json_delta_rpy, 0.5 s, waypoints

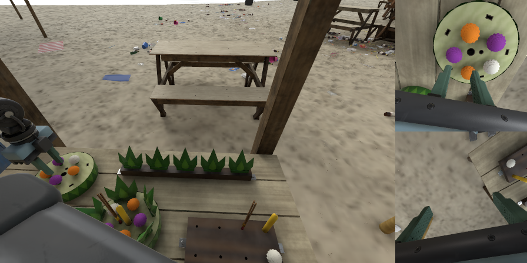R 324 -327 336, 0 0 -100, 0 100 0, 110. L 284 587 121, 1 -9 -100, 95 30 -1, 35. Base. Head 23 42. Camera 152 32 570, 69 29 -67, 39 -92 0

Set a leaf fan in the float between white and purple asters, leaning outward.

{"right": {"position": {"x": 1.3, "y": 0.2, "z": -0.7}, "rotation": {"roll": 0.0, "pitch": 0.1, "yaw": 0.0}}, "left": {"position": {"x": 129.9, "y": -94.4, "z": 31.9}, "rotation": {"roll": -0.1, "pitch": 13.3, "yaw": 1.1}, "grip": 0.25}, "base": {"forward": 0.1, "left": 0.0, "turn_left": 0.0}}
